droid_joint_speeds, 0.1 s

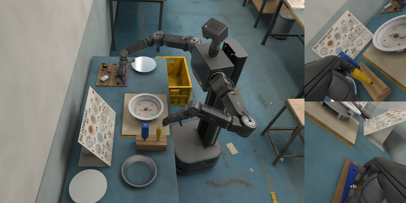R joints 72 53 -94 57 136 -55 -79, 574 -344 0, -1 9 -100, 48 88 7, 9, tips 15 25 91, 14 55 92, 5 37 62, -9 34 55, -18 33 50. L joints 130 94 -115 126 91 -66 9, 418 331 224, 0 0 -100, -91 42 0, 81, tips 13 10 103, 18 -89 104, 3 -90 105, -11 -90 102, -24 -88 86. Torso joints 692. Base. Camera 847 1167 1410, -22 -64 -74, -96 28 5

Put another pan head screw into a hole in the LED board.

[0.00, 0.00, 0.00, 0.00, 0.00, 0.00, 0.00, 0.89, 0.000, 0.000, 0.000, 0.000, 0.000, 0.000, 0.000, 0.000, 0.000, 0.000, 0.000, 0.000, 0.000, 0.000, 0.000, 0.00, 0.00, 0.00, 0.00, 0.00, 0.00, 0.00, 0.00, 0.000, 0.000, 0.000, 0.000, 0.000, 0.000, 0.000, 0.000, 0.000, 0.000, 0.000, 0.000, 0.000, 0.000, 0.000, 0.000, 0.000, 0.000, 0.00]
